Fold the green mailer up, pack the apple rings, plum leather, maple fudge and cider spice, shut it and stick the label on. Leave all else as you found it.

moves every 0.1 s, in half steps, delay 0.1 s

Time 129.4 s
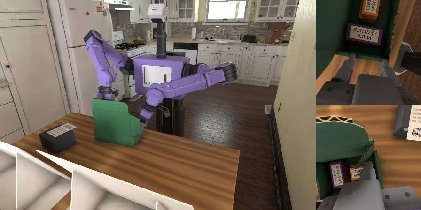C525 R428619475487590459405500530000e404531565 L477631472463592512530500595064e578560475

R496504460e506514474
R494504466
R495502472
hold
R498502490
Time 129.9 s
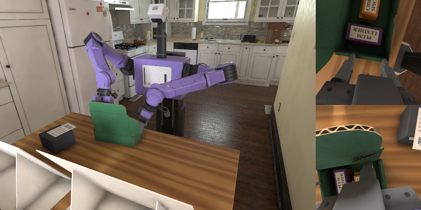C525 R428619468487590459405500530000e405534560 L477631472463592512530500595064e578561476

hold
hold
R502502532506500500500 L502498499
R508500566512500497500 L505478496498498496500
R511500593521500493500e478486551 L522472480499478498500
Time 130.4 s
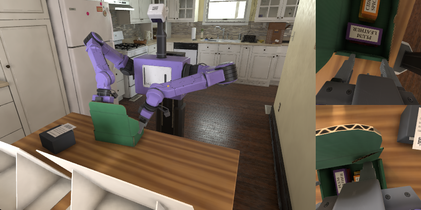C525 R428619473488592462405500530000e405532563 L477630472464592512530500595064e578560476

R509500594525496492500e470498547 L545474462498454501500
R503504568519474494500e456518540 L561484450498438501500
R497510534507452497500e447538533 L565490444499432503500
R491514510501436497500e439552530 L565492442499432503500
R487516505497430497500e443560529 L562492441499432503479
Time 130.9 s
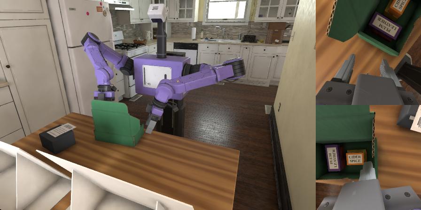C525 R429620485499596471400501506000e395537572 L489626461461592494486501599064e591556482

R487514505495430498500e448560526 L557490445498432501500
R489512509495430498500e454560526 L552490450500432500460
R491512508495430498500e463556520 L536488457500432500479
R490514507495428498500e469554515 L515488463499430503478
R488514507495428498500e475550508 L483486475499430503500
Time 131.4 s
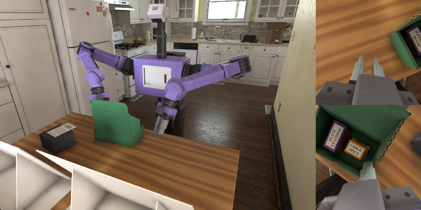C525 R426623487518594472412502452000e385550578 L499623450469591474437501577000e595553486

R486514508495430498500e480546504 L454484485499432503500e416444486
R487512510495430498500e485542500 L432482494500432500500e385436486
R487514510495430498540e489538494 L424484500499434503500e373440493
R487514510496428500540e492534491 L438488502499448503500e396454501
R487516510496434500540 L460492504499468503500
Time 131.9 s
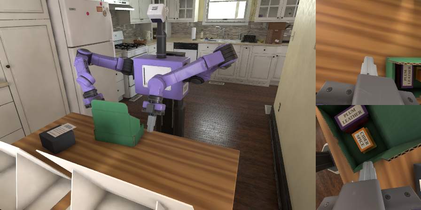C525 R423626489532593483451500413031e381559577 L486620448485591461407500536000e572540484

R494522507497454499533
R499530503 L497498499500494500500
R503534501
R500530500 L500500500500500500500
R500520500
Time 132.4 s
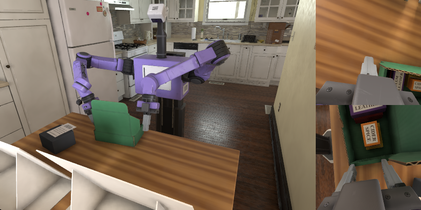C525 R422631490536592488470500405064e381563575 L484619448488591460404500530000e568538484

hold
hold
hold
R498518501
hold
hold
